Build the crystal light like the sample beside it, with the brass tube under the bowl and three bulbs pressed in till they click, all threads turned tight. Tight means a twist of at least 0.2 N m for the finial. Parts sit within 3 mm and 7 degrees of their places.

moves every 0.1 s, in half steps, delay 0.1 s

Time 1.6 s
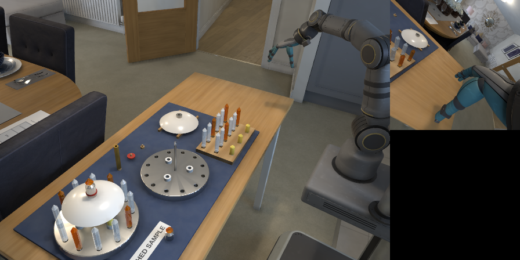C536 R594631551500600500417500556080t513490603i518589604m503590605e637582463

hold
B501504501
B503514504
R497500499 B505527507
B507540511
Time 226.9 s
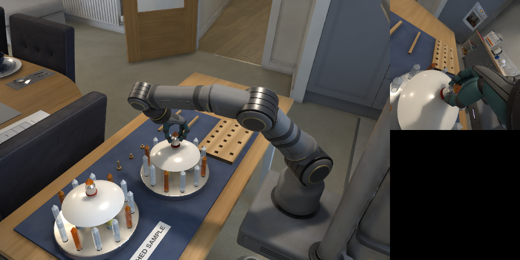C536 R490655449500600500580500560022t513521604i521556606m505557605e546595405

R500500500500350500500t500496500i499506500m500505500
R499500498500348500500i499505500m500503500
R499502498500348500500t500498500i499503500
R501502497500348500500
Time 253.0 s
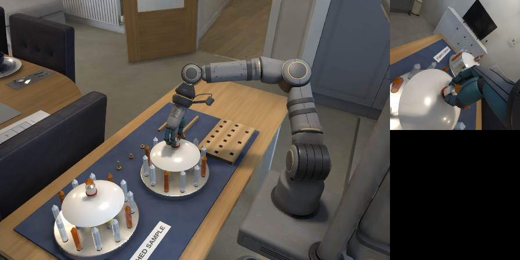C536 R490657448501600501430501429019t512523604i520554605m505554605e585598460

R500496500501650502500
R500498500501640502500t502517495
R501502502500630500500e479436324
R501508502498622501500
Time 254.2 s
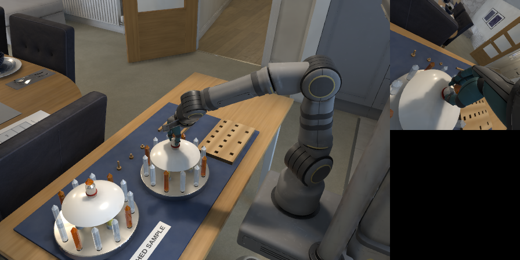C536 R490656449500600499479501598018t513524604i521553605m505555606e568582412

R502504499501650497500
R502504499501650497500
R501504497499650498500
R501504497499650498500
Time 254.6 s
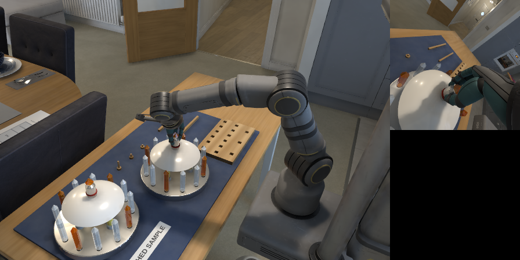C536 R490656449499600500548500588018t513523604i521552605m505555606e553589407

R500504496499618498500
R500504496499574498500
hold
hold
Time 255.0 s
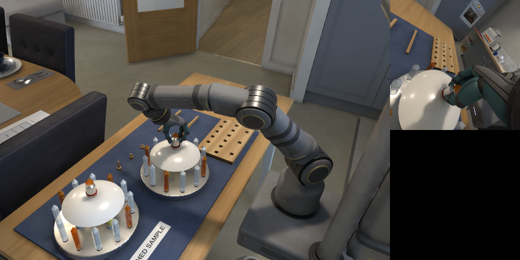C536 R490657449500600500593500537018t514523604i521552605m505554606e539600409

R499502496
Rt499516495i498494498m500488495
hold
R500500500500500500500
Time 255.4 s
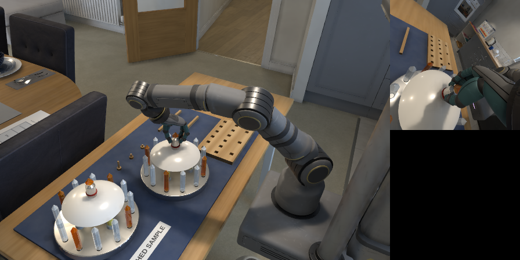C536 R490656449500600501594500533018t513523604i520553605m505554606e539600409

hold
R500500500
hold
hold
R501500502500500500500
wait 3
R499502498499492498500t500510497i499497499m500493497
R498502494497478499500t500502500i500499500m500499500
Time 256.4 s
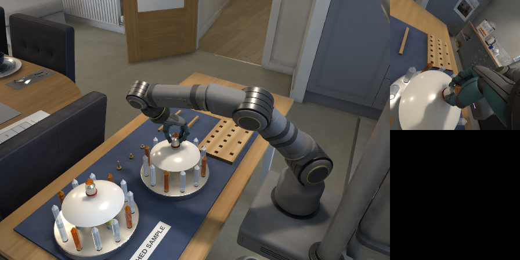C536 R490656450499600501594500533018t512522604i520552605m505554606e539600409

R498502494497440499500t500499500i500501500m500501500
R498502494497400499500t500499500i500502500m500502500
R500500496499370498500t499498500i500502500m500502500
R500498496499354498500t500498500i500502500m500502500
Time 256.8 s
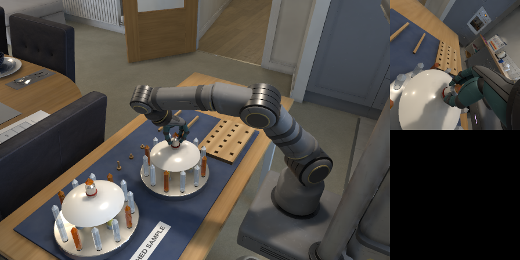C536 R490657449500600500580500560022t513521604i520555605m505557606e542597407

R501496497500348500500t500496500i500505500m500505500
R501498497500348500500t500498500
R499498498500348500500m500503499
R499500498500348500500
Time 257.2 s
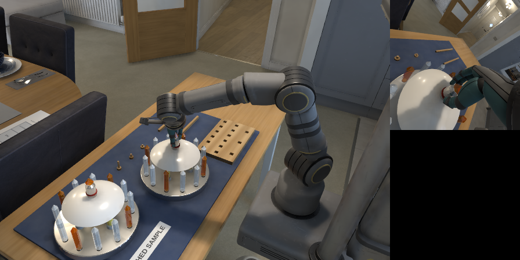C536 R490657449500600499503501600030t513518604i520560605m505561606e565584410

R501500497500348500500i500501500
R501500497501350502500
R502498499501358502500m501499500e584494551
R500496500501368504500e563502559
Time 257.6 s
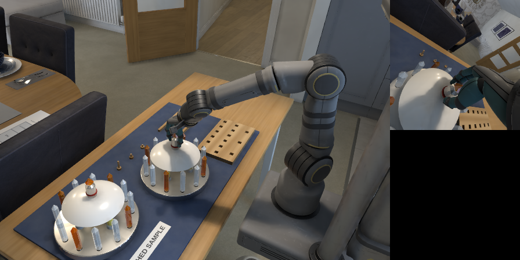C536 R490657448502600499430502572031t513518604i520561605m505562605e581580418

R499496503501372504500
R500496504501374504500e540524615
R498498507501370502500
R500504506500362500500
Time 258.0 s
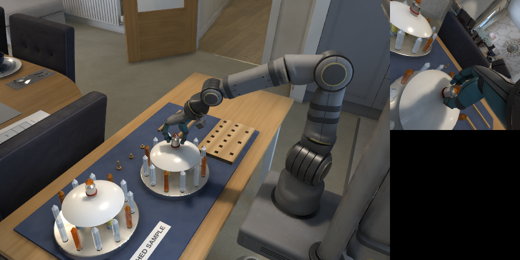C536 R490655448500600500401500512030t513518604i520561605m506561605e589583433

R500512504499354498500
R499514503499350498500
R499514503500348500500
R499510503500348500500
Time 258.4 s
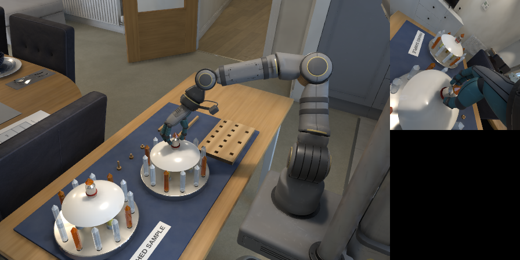C536 R490656449501600500415501447030t513518604i520561605m506561605e589595456

R499508503500348500500
R501506502500348500500
R501504502499348498500
R501502502499350498500
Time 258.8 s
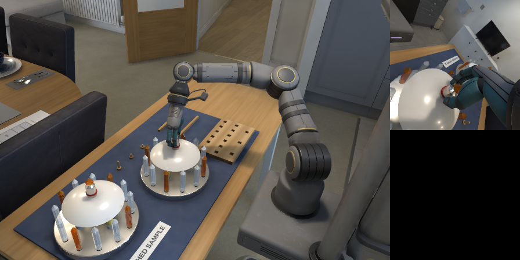C536 R490657449500600501490501400030t513518604i520561605m506561605e567615470

R500500500499362498500e375530454
R500498500499402498500
hold
R502494499
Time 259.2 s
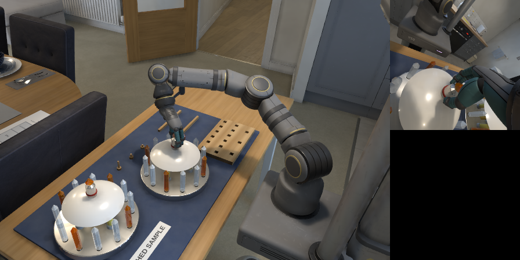C536 R490658449500600500546500411030t513518604i520561605m506561605e553619465

hold
hold
hold
R500498500500504500500t500503500i500497500m500496500
R501498502500510500500t500505500i500496500m500495500
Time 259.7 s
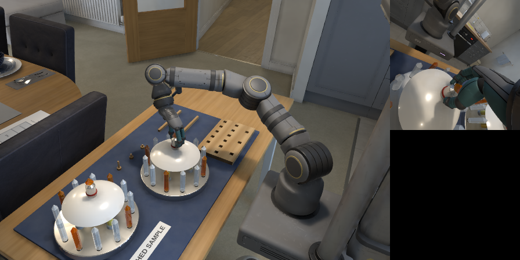C536 R490657449501600500551500414030t513518604i520561605m506561605e551619464

R501498502500512500500m500495500
R501500502500522500500t500504500i500496500m500495500
R501500502500554500500t500499500i500496500m499500500
R500500500501594502500i500496500e585466527
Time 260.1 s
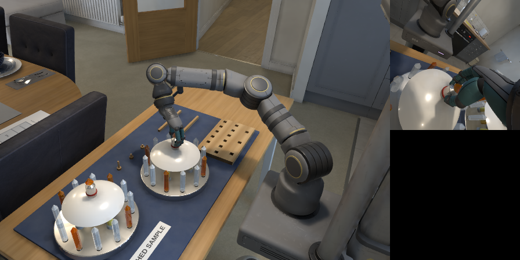C536 R490657449501600500544500410022t512521604i520556605m506556606e554619465

R503498501501626502500t501504499i499500500m500497499
R502498499498642501500t501511498i499497499m500494498
R502498499498650501500t502517495i499494498m500491497
R500498500498652501500t502517495i499492498m499491497
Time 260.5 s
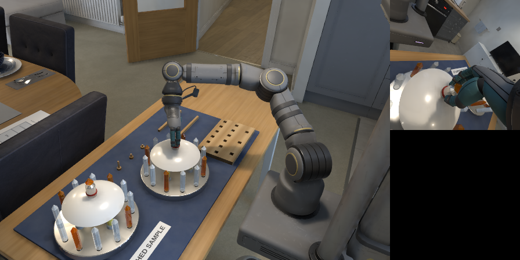C536 R490657449500600501492501400020t512522604i520555605m505555605e567613468

R502496499498652501500i499492498m499491497e614394422
R499496498499650503500
R499496498499650503500
R499494498499648503500t502517495m500491496
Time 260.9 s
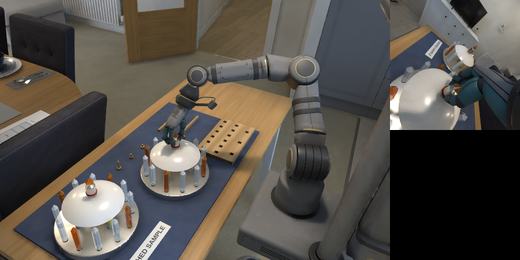C536 R490657449501600501417501445019t512523604i520554605m505555606e588593454

R500496500499640503500e499410308
R500500500501630502500
R498506501500622500500
R498506501498616501500
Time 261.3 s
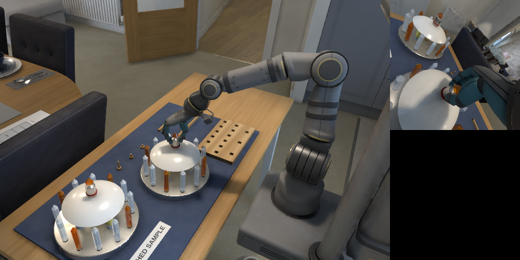C536 R490656448500600501400500508018t512524604i520554605m505556606e588582431

R498506501498614501500
R498504501500620500500
R499502503502632499500
R499502503503644501500t504515496m500488496
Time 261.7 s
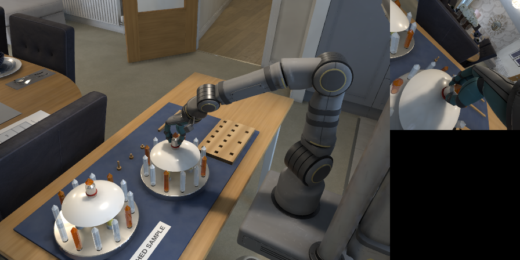C536 R490657448501600499423501564018t511524604i520554605m505556605e583580419

R499502503503650501500e393522445
R499500503504652500500
R500500500504652500500
R500502500504652499500
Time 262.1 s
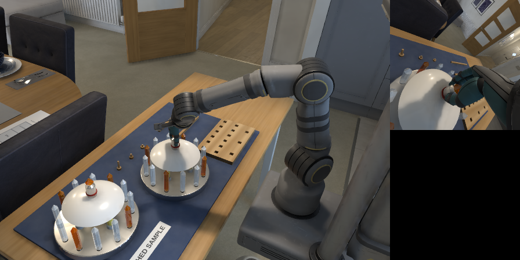C536 R490657449500600499489501599018t513523604i520554605m505555605e568583412

R500502500502650499500
R500502500500650500500
R500502500500648500500t502517495i499494498m500491496
R499502498499618498500
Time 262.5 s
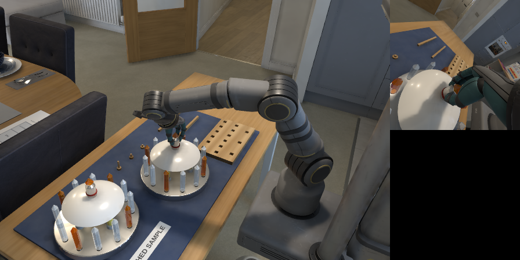C536 R490657449499600500564500576018t513523604i520554605m505554605e549592406

R499500498499574498500
R499500498
hold
hold
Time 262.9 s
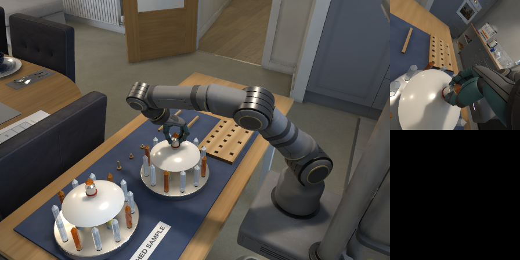C536 R490657449500600500594500535018t512523604i520554605m505555605e539600409

hold
R501500502
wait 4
R500500500500494500500t502509498i499497499m500495498
R499500498500480500500t501500500i500500501m500499500
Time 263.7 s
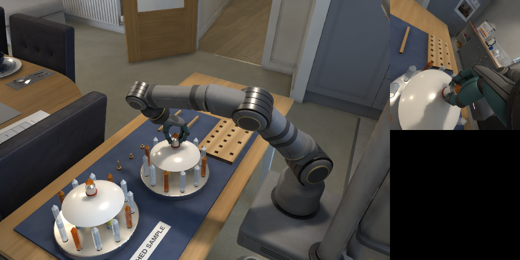C536 R490657449500600500594500534018t512523604i520554605m505555605e538600409

R499500498500442500500t500499500i500501500m500501500
R499498498500402500500t500499500i500502500m500502500
R499494498500372500500t499498500m500502500
R499494498500356500500t499497500i500503500m500503500
